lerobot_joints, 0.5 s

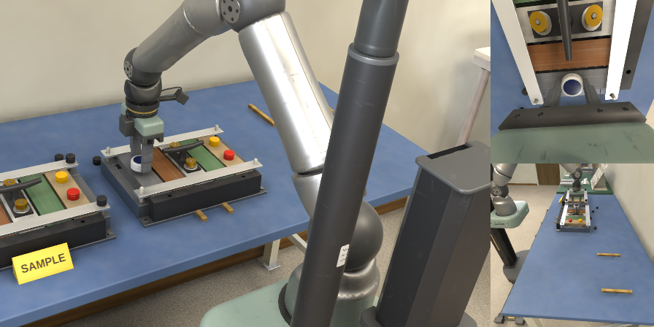R joints -15 34 -6 99 4 47 97, 563 93 857, 0 0 -100, -100 0 0, 42. Torso joints 452. Base. Camera -492 622 1592, 68 -52 -52, -55 -83 11
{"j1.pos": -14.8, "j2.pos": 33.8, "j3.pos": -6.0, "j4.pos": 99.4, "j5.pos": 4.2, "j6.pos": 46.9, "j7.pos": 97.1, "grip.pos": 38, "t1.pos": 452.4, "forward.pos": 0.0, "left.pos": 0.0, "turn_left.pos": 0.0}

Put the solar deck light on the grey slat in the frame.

{"j1.pos": -14.7, "j2.pos": 35.7, "j3.pos": -5.9, "j4.pos": 99.7, "j5.pos": 4.4, "j6.pos": 44.9, "j7.pos": 96.9, "grip.pos": 27, "t1.pos": 451.6, "forward.pos": 0.0, "left.pos": -0.2, "turn_left.pos": 0.0}
